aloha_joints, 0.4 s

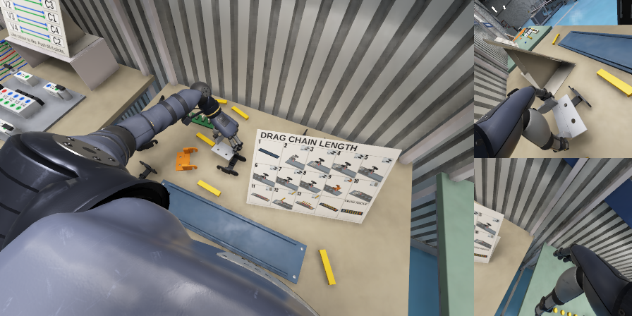R joints 92 98 -81 120 -100 65 -155, 440 -440 423, 0 0 -100, 100 0 0, 96, tips 15 -12 123, 21 106 124, 4 106 125, -13 107 122, -28 104 102. L joints 22 43 -26 73 85 -80 -91, 470 326 91, 1 1 -100, 1 100 1, 85, tips 15 2 125, 24 -98 125, 6 -98 125, -10 -41 57, -21 -41 52. Torso joints 924. Base. Camera 106 37 759, 43 28 -86, 55 -84 0
[0.385, 0.757, -0.452, 1.277, 1.482, -1.397, -1.585, 0.89, 0.015, 0.002, 0.125, 0.024, -0.098, 0.125, 0.006, -0.098, 0.125, -0.010, -0.041, 0.057, -0.021, -0.041, 0.052, 1.602, 1.703, -1.419, 2.091, -1.739, 1.137, -2.710, 1.00, 0.015, -0.012, 0.123, 0.021, 0.106, 0.124, 0.004, 0.106, 0.125, -0.013, 0.107, 0.122, -0.028, 0.104, 0.102, 0.924, 0.000, 0.000, 0.000]

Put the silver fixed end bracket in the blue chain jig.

[0.133, 0.943, -0.458, 1.592, 1.561, -1.479, -1.833, 0.73, 0.016, -0.025, 0.125, 0.024, -0.084, 0.127, 0.006, -0.083, 0.125, -0.010, -0.043, 0.056, -0.021, -0.041, 0.052, 1.602, 1.704, -1.420, 2.092, -1.741, 1.136, -2.709, 1.00, 0.015, -0.012, 0.123, 0.021, 0.106, 0.124, 0.004, 0.106, 0.125, -0.013, 0.107, 0.122, -0.028, 0.104, 0.102, 0.924, 0.000, 0.000, 0.000]
